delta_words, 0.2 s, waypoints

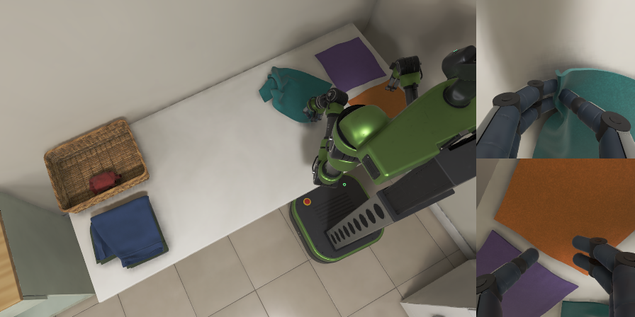R 688 1418 929, 0 100 -1, -35 -1 -94, 39, tips 0 -28 145, 12 27 147, -12 27 147. L 319 1515 801, 0 100 0, -93 0 36, 0, tips 0 12 145, 12 -4 146, -12 -5 147. Base. Camera 1560, -3 93 36, 100 3 0

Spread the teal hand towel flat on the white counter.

R right 0 cw 1 open 1t500500500i500500500m500500500 L left 16 down 1 near 24 cw 7t500468480i500525485m500525485 B500500500
